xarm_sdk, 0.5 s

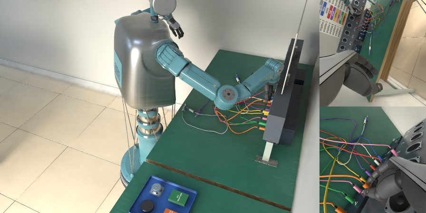R 541 -370 165, -14 -25 -96, 67 69 -28, 11, tips 15 31 125, 21 57 126, 4 57 126. L 369 440 203, 31 14 -94, -40 92 0, 24, tips 15 -27 124, 21 -66 125, 4 -66 125. Base. Camera -343 -1375 1114, 23 75 -62, 95 -32 -4
right.set_servo_cartesian([540.6, -370.1, 165.0, -163.7, 3.8, 137.3])
right.set_gripper_position(96)
right.move_thumb(14.8, 31.3, 125.0)
right.move_index(21.3, 57.3, 125.6)
right.move_middle(3.5, 57.0, 125.7)
left.set_servo_cartesian([369.4, 440.1, 203.0, 179.9, 20.0, -156.7])
left.set_gripper_position(213)
left.move_thumb(15.0, -27.1, 124.4)
left.move_index(21.1, -66.2, 125.4)
left.move_middle(4.4, -66.1, 125.3)
base.move(0.0, 0.0, 0.0)

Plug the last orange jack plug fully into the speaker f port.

right.set_servo_cartesian([528.9, -360.7, 162.9, -170.0, 16.3, 138.7])
right.set_gripper_position(173)
right.move_thumb(14.8, 28.1, 124.6)
right.move_index(21.3, 61.3, 125.0)
right.move_middle(3.5, 62.2, 124.9)
left.set_gripper_position(216)
left.move_thumb(14.8, -26.8, 124.4)
left.move_middle(4.4, -66.2, 125.3)
base.move(0.1, -0.1, 0.0)
